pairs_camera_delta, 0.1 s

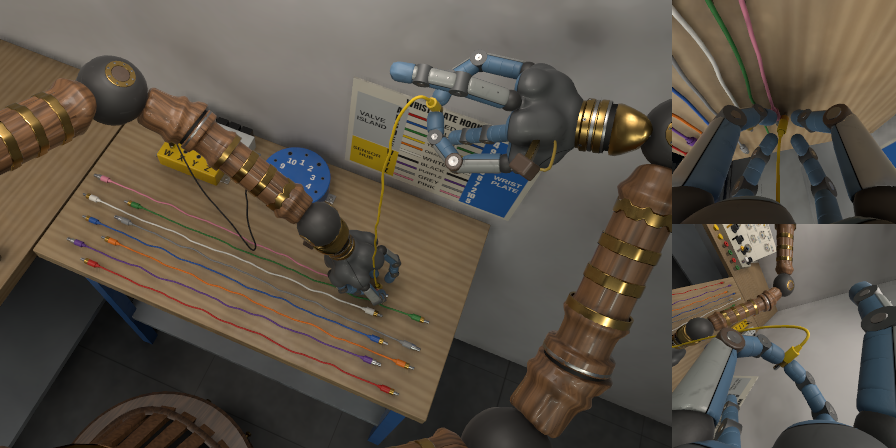R 122 -149 741, -88 -19 44, 24 -97 6, 7, tips 0 -13 161, 115 0 177, 0 14 161, -129 0 171. L 90 131 1287, 43 46 77, -24 -77 60, 33, tips 0 27 179, 27 0 179, 0 -26 179, -27 0 179. Base. Camera 1243, 5 -45 -89

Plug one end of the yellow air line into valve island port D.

R: position x=-1 y=-1 z=+0 grip=-7 thumb thumb_x=+0 thumb_y=+7 thumb_z=-5 middle middle_x=+0 middle_y=-13 middle_z=-9 ring ring_x=+0 ring_y=+0 ring_z=+0 | L: position x=+1 y=+0 z=+3 rotation rx=+0.1 ry=+0.2 rz=-0.2 grip=-10 thumb thumb_x=+0 thumb_y=-6 thumb_z=-2 index index_x=-7 index_y=+0 index_z=-3 middle middle_x=+0 middle_y=+7 middle_z=-3 ring ring_x=+8 ring_y=+0 ring_z=-3 | base forward=+0 left=+0 turn_left=+0.0
